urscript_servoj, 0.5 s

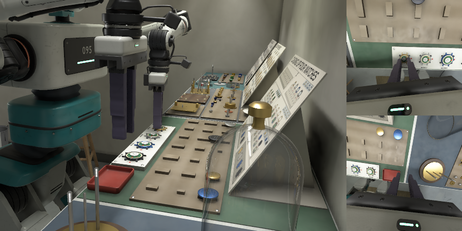R joints 125 60 -104 103 -69 102 -142, 419 -317 143, 0 0 -100, 8 -100 0, 29. L joints 113 34 -103 125 105 -79 102, 332 103 25, 0 0 -100, 25 -97 0, 20. Torso joints 269. Base. Camera 675 -837 332, -29 92 -27, 95 31 4
servoj([2.1885, 1.0511, -1.8187, 1.7942, -1.2123, 1.7880, -2.4802]) # right
rq_move(197) # right
servoj([1.9687, 0.5943, -1.8044, 2.1826, 1.8383, -1.3807, 1.7785]) # left
rq_move(215) # left
set_torso([0.269])
set_base([0.000, 0.000, 0.0000])

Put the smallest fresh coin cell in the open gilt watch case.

servoj([2.1427, 1.0004, -1.8232, 1.7455, -1.2328, 1.7478, -2.4883]) # right
rq_move(147) # right
servoj([1.9921, 0.6067, -1.7787, 2.1741, 1.8768, -1.4087, 1.7616]) # left
rq_move(217) # left
set_base([0.000, 0.000, -0.0001])
